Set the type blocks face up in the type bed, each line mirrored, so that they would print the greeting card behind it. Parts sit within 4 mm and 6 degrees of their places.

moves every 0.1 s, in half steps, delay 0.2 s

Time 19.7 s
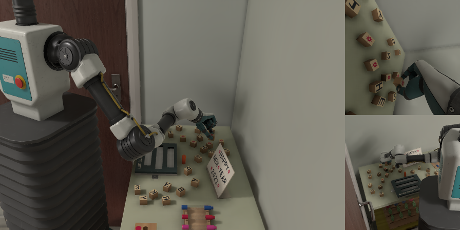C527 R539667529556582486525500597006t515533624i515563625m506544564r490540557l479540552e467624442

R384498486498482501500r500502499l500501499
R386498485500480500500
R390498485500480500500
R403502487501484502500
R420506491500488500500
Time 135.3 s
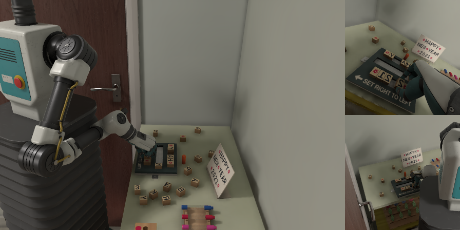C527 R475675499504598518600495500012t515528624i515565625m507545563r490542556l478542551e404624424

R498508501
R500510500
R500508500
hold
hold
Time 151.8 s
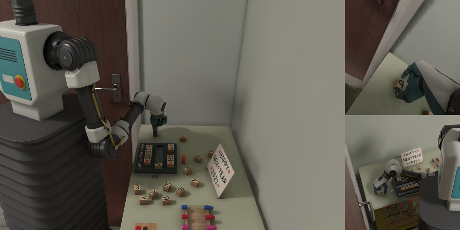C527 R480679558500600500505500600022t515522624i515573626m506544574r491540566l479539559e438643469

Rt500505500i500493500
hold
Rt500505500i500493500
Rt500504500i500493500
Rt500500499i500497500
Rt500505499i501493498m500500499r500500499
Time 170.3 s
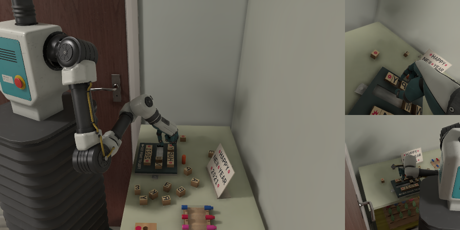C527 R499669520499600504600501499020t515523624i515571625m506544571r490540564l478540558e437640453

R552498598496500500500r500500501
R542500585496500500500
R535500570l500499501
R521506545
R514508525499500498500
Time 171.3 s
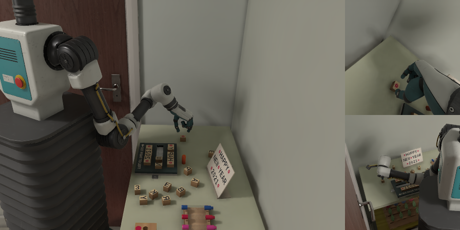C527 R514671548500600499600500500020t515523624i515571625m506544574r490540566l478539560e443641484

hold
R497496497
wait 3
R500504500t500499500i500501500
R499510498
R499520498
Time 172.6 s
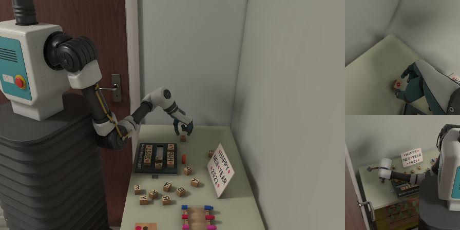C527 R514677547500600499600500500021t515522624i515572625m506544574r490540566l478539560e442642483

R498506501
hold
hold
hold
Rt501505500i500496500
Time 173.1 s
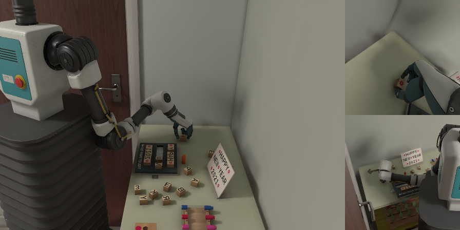C527 R514680547500600500600500500021t515522624i515572625m506544574r490540566l478539560e442642483

hold
R498496501i500496500
Rt500504500i500496500
Rt500504500i500496500
Ri500495500
Rt500503499i500496499
Rt500509497i501491497m500500497r500500497l501501498
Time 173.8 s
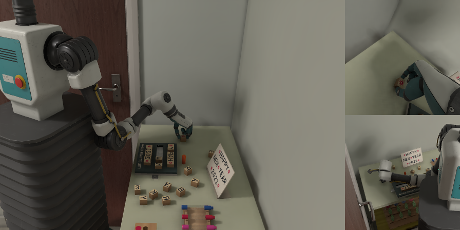C527 R514679547500600500600500500013t515527625i515567626m506544574r490540566l478539560e442642483

Rt501514496i502487496
Rm500500497r500500497l501501497
R498492501i502487496m500500497r500500497l501500498
R497484499m500500497r500500497l500500498
R497470497m500500497r500500497l500500498
R492454490
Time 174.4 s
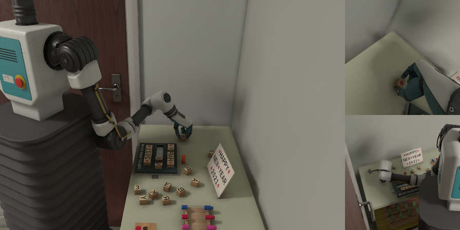C527 R514679547500600500600500500012t515528624i516565625m507544570r490540562l479540556e442642483

R481446473t501514496m500500497r500501497l500501498
R466446449
R451458425
R441474411m500500497r500501498l500501498
R437488406
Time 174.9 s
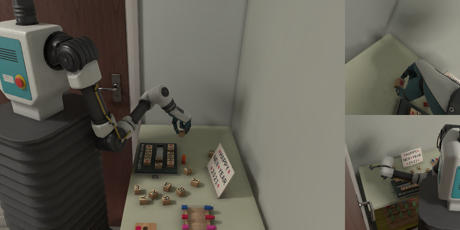C527 R510669540500600500600500500011t515528624i516565625m507544566r490541558l478541553e440643474

R434496403
R437496406m500501499r499501499l500500499
R439498410
R445500422500502500500
R455506436
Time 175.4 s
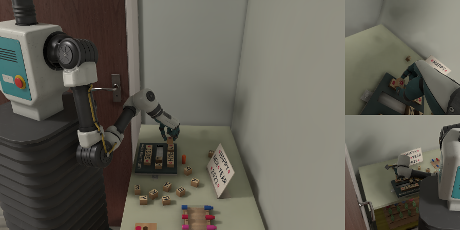C527 R495666517500600500600500500012t515528624i516565625m507545563r490542556l478542551e430640448

R468510454
R480514475
R490512491
R496508500
hold
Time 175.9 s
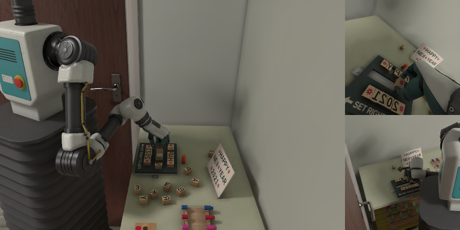C527 R487669505500600500600500500012t515528624i516565625m507545563r489542556l478542551e423635435

hold
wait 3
R502498506
hold
hold
hold
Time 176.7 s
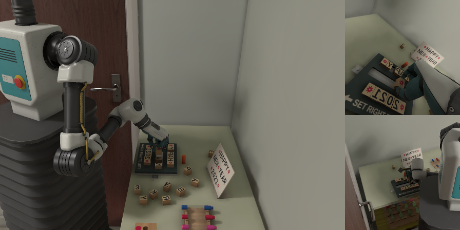C527 R487670505500600500600500500012t515528624i516565625m507545563r489542556l478542551e424635435

hold
R498498505
R498500505
R500504504500502500500t502514497
R500508504
R500510504
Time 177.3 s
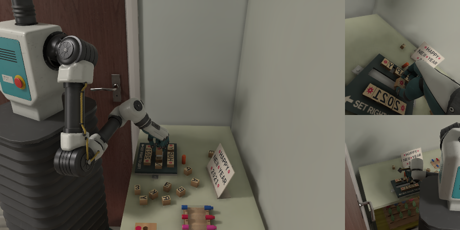C527 R487670505500600500600500499012t515528624i516565625m507545563r489542556l478542551e423635436

R499510503
R499510503
R499510503
R499510503
R499510503
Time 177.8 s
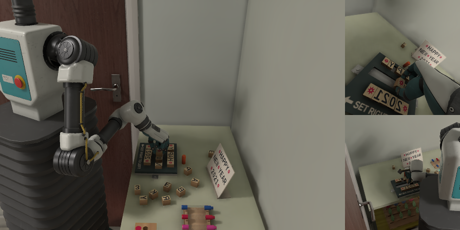C527 R487673505500600500600500499012t516528624i516565625m507545563r489542556l478542551e422635436

R498510501
R499510503
R498508501
R498506501
R498506501
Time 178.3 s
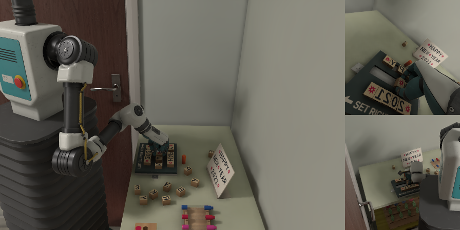C527 R487676505500600500600500499012t516528624i516565625m507545563r489542556l478542551e421635436

R499508503
hold
hold
R499498503
hold
hold
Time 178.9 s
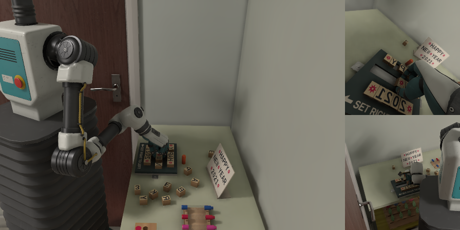C527 R487677505500600500600500499012t516529624i515566625m507545563r489542556l478542551e421635436

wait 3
Rt501510497i501491498
Rt500503499i500497499
Rt500499500i500501500
Rt500496500i500503500
Rt500496500i500504500
hold
hold
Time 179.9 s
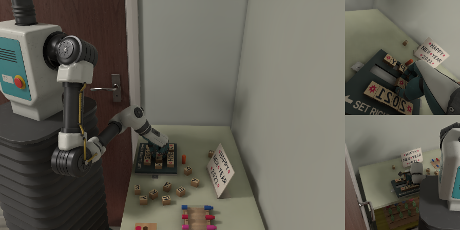C527 R487677505500600500600500499017t515525624i515569625m507545563r489542556l478542551e421635436

hold
R499496503
R499488503
R503476501i500498500
R512460504t500498500i500499500m500499505r500499504l500500502
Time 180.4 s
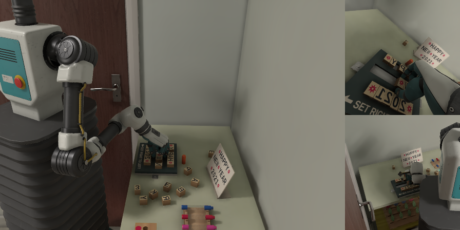C527 R487677505500600500600500499019t515524624i515571625m507545563r489542556l478542551e421635436

R531450508498502501500m500499506l500499503
R563460515498504501500t500499500i500501500m500500506r501497505
R595478520500506500500m500500506r500499505l501498505
R615494523500508500500m500500502r500499505l501499503
R620496526500508500500m500500502r500501503l500500503
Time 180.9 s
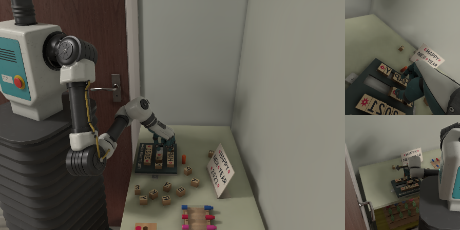C527 R498669507500600500600500497020t515523624i515570625m507544569r490540562l478540555e440632435

R619496526500508500500m499500502r500500502l500500502
R618496524499508498500
R615496523499508498500r500500501
R609498523499508498500m500500502l501500501
R595500520500508500500
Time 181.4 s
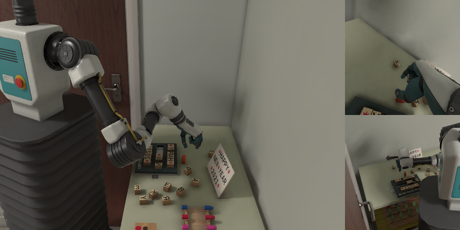C527 R527669512500600499599500490020t515523624i515571625m506544573r490540565l478539559e466625442

R575502517
R547506510499502498500
R526508505
R510506503
hold
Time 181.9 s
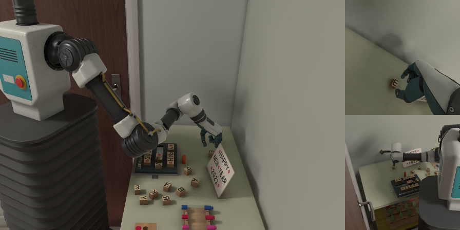C527 R544670515499600499599500486020t515523624i515571625m506544574r490540566l479540559e472625453

hold
R496498501
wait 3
R497496499
hold
R497496499500502500500
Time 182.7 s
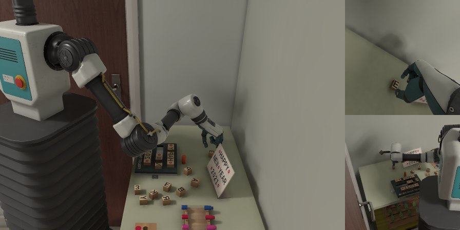C527 R544671516500600499599500486020t515523624i515571625m506544574r490540566l479540559e472625453

hold
hold
R501504502t500499500i500501500
R503510503
R503518503
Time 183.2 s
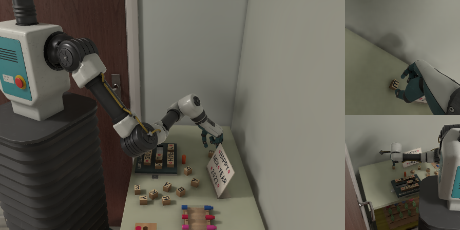C527 R544671515500600499599500485020t515523624i515571625m506544574r490540566l479540559e472626453

R503524501
R500528500
R498528501
R498520501
R499512503
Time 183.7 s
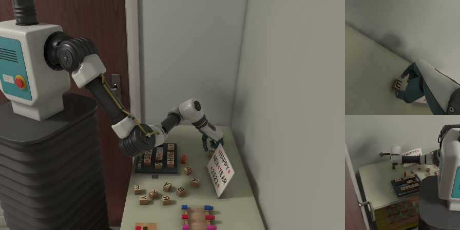C527 R545677516500600499599500485021t515522624i515572625m506544574r490540566l479540559e469628456

R498506501
hold
hold
hold
Rt500505500i500496500
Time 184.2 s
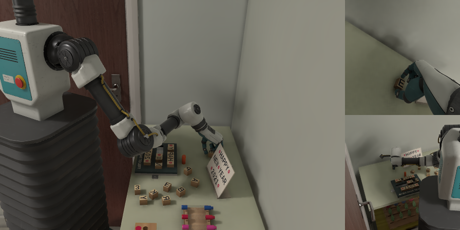C527 R545680516500600499599500485021t515522624i515572625m506544574r490540566l479540559e468629457

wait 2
Rt500504500i500496500
Rt500504500i500496500
hold
R499496503t500502499
Rt501507498i501492498m500500498r500500498l500500499
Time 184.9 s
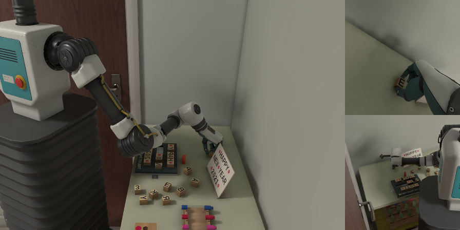C527 R545680516500600499599500485013t515528625i515568626m506544574r490540566l479540559e468629457

Rt501513496i502487496m500500497r500500497l500500497
Ri502487496m500500497
R498494501t501514496i501487496m500500497r500500497
R498488501m500500497r500500497l501501498
R497478499m500500497l501501498
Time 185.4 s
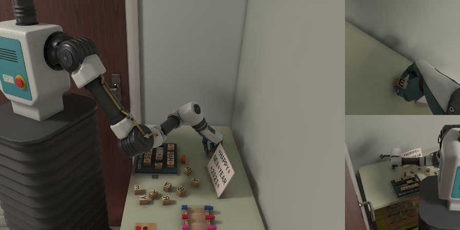C527 R545679516500600499599500485011t515529624i516566625m506544571r490540563l479540556e468629457

R494458500497496503500m500500497r500500497l501501498
R489442500494488507500m500500497l500500498
R480440499487474516500m500500497r500501497l500500498
R466454495479460525500
R458472496477448530500m500500497r500501498l500501498
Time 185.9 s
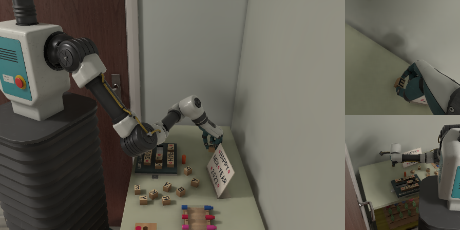C527 R543670515496600495600504493011t515529624i515566625m506544566r490540559l479541553e473624453

R454486498477442530500
R454496498479440529500
R452498498481440530500m500501499r499501499
R454498498485438529500
R455498500487438528500
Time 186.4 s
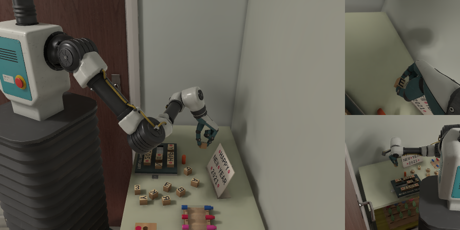C527 R532667513480593471589530535011t515529624i515566625m506544563r490541557l478542551e479618449

R455498500488436526500
R455498500492436524500
R457498499494434524500
R459498498496434525500
R460498500498434524500
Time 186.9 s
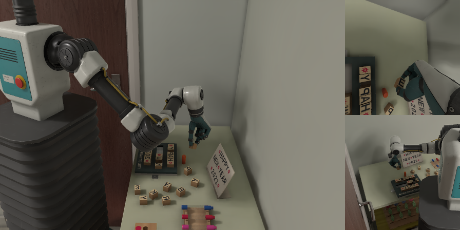C527 R522667512482585451551551569012t515529624i515566625m506545563r490542556l478542551e481615447

R460496500502434523500
R461496499504434522500
R461496499506434521500
R462498501508436521500t500513497r500501499
R463496503510436520500
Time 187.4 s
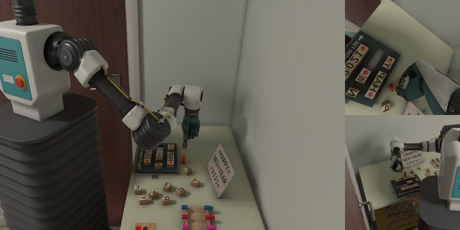C527 R513667511495584445496555584012t515529624i515566625m506545563r490542556l478542551e483612447

R463496503512434521500
R463496503514434520500
R463496503516436520500
R463496503518436519500
R463496505520436520500
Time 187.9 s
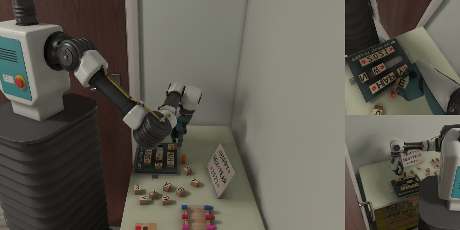C527 R505667512508589455444542572012t514529624i515566625m506545563r490543556l478542551e483612446

R462496506522436519500
R462494506525438521500
R460496506525438521500
R462496506527440520500
R462498506527444520500
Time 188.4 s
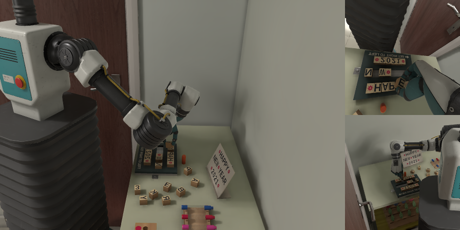C527 R496667514510597478409518537012t514529624i515566625m506545563r490543556l478542551e483612446

R466502506523454517500
R472510504518462515500
R480512503514474510500
R486512503509484507500
R493506503503492503500
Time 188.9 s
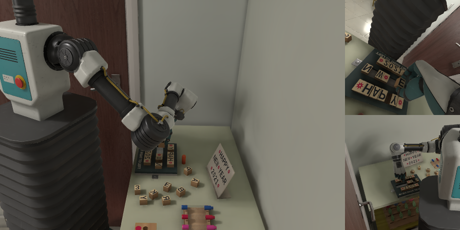C527 R488668515501600498400501503012t514529624i515566625m506545563r490543556l478542551e481615448

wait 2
R498498501
hold
R497498499
R499498496
R499498496500502500500
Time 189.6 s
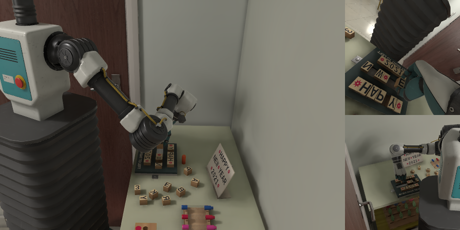C527 R488670516500600500400500500012t514529624i515566625m506545563r490543556l478542551e480616448

R499500498
R497504499
R498508501
R498510501
R499510503
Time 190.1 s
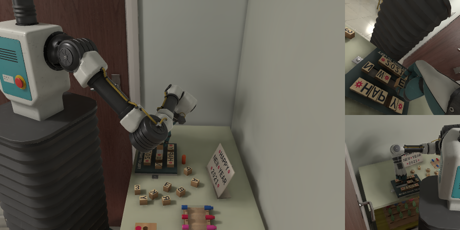C527 R488671515500600500400500500012t514529624i515566625m506545563r490543556l478542551e480616447

R498510501
R498510501
R498510501
R498508501
R499506503
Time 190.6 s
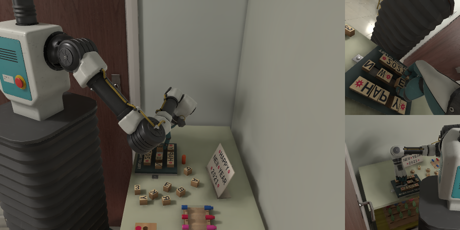C527 R488674515500600500400500501012t514529624i515566625m506545563r490543556l478542551e478619449

R498506501
R498506501
R498506501
R499506503
R499508503
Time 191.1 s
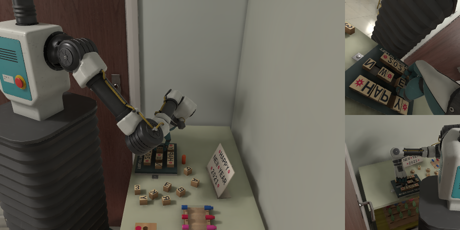C527 R488676515500600500400500500012t514529624i515566625m506545563r490543556l478542551e476620449

R498506501
hold
R498498501
hold
hold
hold
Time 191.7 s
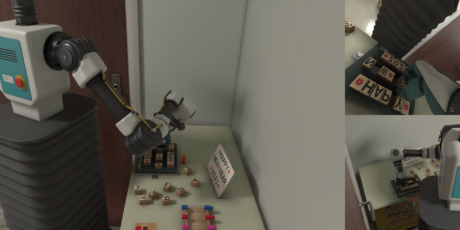C527 R488677515500600500400500501012t514529624i515566625m506545563r490543556l478542551e475621450

hold
hold
Rt501510498i501491498
Rt500503499i500497499
Rt500499500i500501500
Rt500496500i500503500
Rt500496500i500503500
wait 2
Rt500498500
R498496501
R498488501
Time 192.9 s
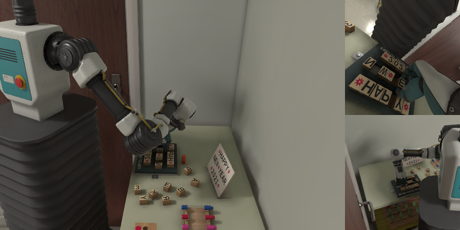C527 R488677515500600500400500501018t514525624i515570625m506545563r490543556l478542551e475621450

R500476500497500499500t500498500m500499502r500499501l500499501
R502460499492506496500m500499506r500499502l500499504
R506452498486514492500t501499500m500498507r500498506l500499503
R512460493480530486500m500499507r500499504l501499506
R519478489473544480500m500500505l501499504
R522492485470554477500m500501504r500498503l501499504
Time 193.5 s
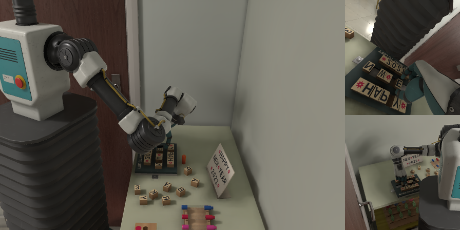C527 R489670514503600494400504506019t514523624i515570625m506543569r490541560l478540554e480616448

R524498485471558474500m500500502r500498503
R524498485474558471500m500500502r500499503
R527498486478560470500l500500501
R527498486485562471500r500501501
R527498486491562471500r500501501
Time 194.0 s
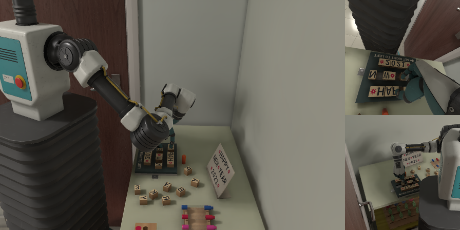C527 R495669510515593467416530545019t515523624i515571625m506543573r490539564l479539559e481612443

R525498486495562470500r500501501
R526498488499564468500
R524498491501562470500r500500501
R523498493503562469500
R521498494503562469500
